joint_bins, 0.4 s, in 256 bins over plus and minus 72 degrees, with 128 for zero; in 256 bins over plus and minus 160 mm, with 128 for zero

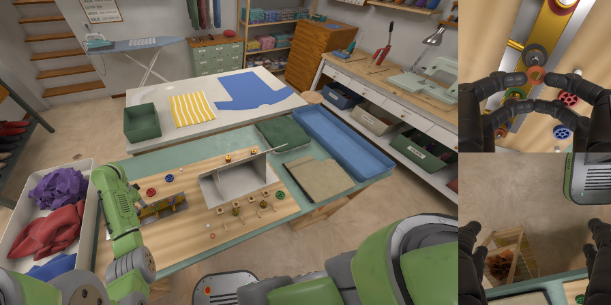R joints 85 -48 83 75 125 142 -50, 107 -496 159, 0 0 -100, 0 100 0, 126, tips 18 -74 147, 18 74 147, -18 74 147, -18 -74 147. L joints 24 -5 38 75 127 140 -36, 455 366 95, 0 0 -100, 75 66 0, 17, tips 18 17 131, 18 -16 131, -18 -6 130, -18 6 130. Torso joints 805. Base. Camera 109 -8 828, 64 -7 -76, -10 -99 0

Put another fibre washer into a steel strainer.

128 128 128 128 128 128 128 255 128 128 128 128 128 128 128 128 128 128 128 128 130 129 123 128 133 121 131 5 128 128 128 128 128 128 128 128 128 128 128 128 128 128 128 128
